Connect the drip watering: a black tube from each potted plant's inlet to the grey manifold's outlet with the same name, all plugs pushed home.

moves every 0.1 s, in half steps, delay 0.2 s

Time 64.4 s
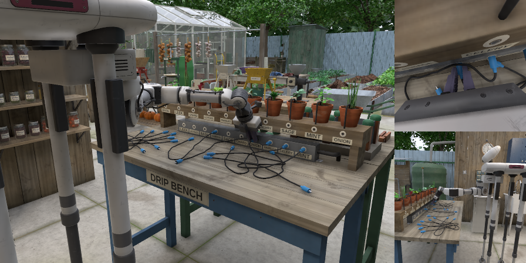C515 R564597570534586537575500433013e455541562

hold
hold
hold
R500500500
hold
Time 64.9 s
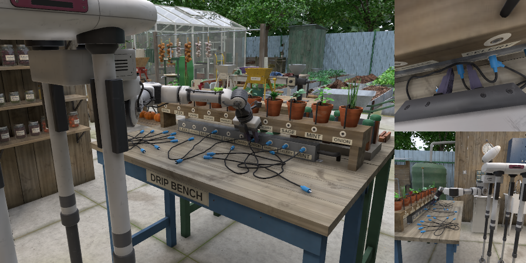C515 R564597570533587537575500434032e455541562

R498500498
R498500496500500500469
R498500496
hold
hold
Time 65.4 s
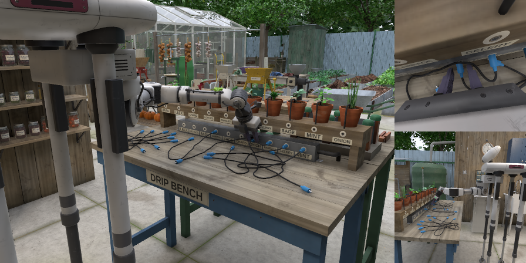C515 R564597570534586537575500433032e455541562

hold
hold
hold
hold
hold
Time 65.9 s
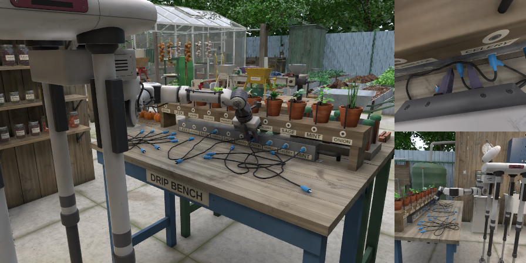C515 R564597570534586537575500433027e455541562

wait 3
R496500498
R492500494
R486500484498500504500
R475500473492500508500
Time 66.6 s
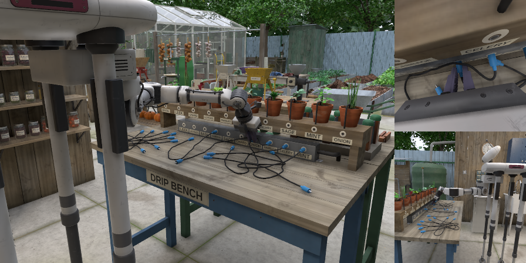C515 R564597569534587537575500433013e455541562

R465500459482500517500
R461500455473500523500
R461500453469500527500
R461496455469500527500
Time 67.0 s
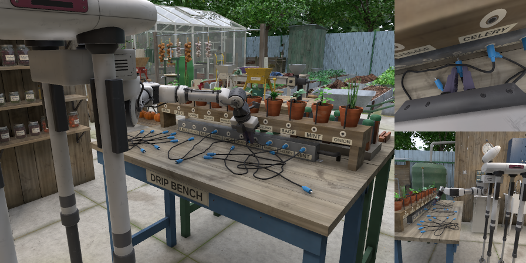C515 R559597565529590533575500433013e453541563

R469494463475500523500
R477496475482500517500
R488500486
R496500496498500502500
